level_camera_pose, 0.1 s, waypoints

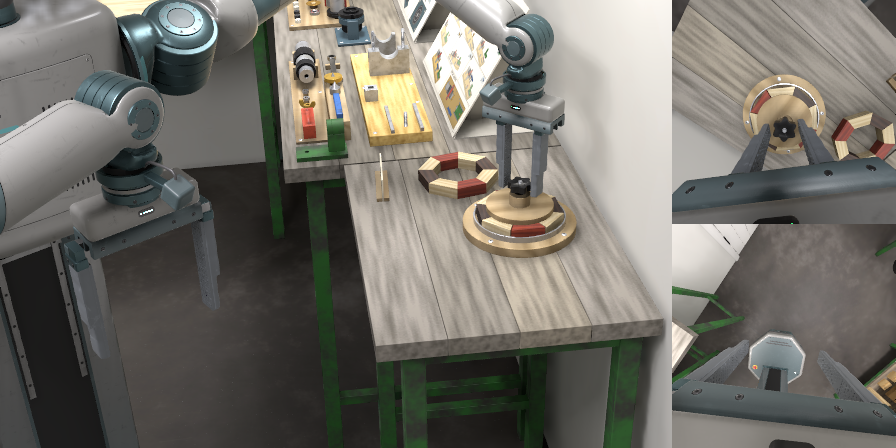R -244 680 957, 0 100 0, -81 0 -59, 128. L 263 870 1573, 0 100 0, -77 0 64, 51. Base. Camera 1760, -3 51 86, 100 6 0
R439670489500600500419500441128 L566718643500600500423500564051 B500500500

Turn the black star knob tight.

L566717643500600500400500508051
